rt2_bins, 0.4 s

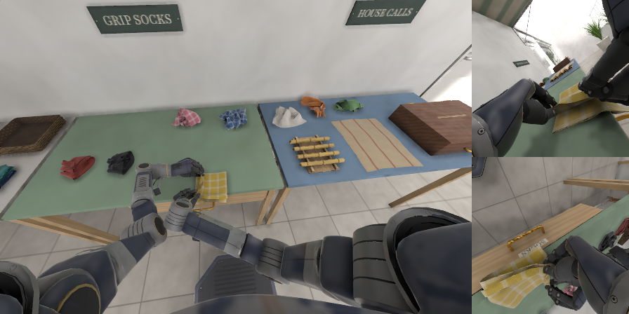R 417 132 833, 72 -45 -53, 4 79 -62, 0, tips 15 39 126, 22 51 126, 4 50 126, -12 47 122, -28 49 109. L 531 115 835, 10 -64 -77, -12 76 -64, 0, tips 16 -40 125, 23 -54 126, 4 -54 127, -12 -47 121, -28 -49 109. Base. Camera 108 -7 1492, 61 -7 -79, -12 -99 0

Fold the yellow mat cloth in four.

0 128 130 128 142 131 122 250 126 109 132 129 145 132 127 142 130 127 141 130 127 137 129 128 129 127 161 132 128 255 125 154 140 130 110 134 127 115 132 128 122 128 127 121 128 128 128 128
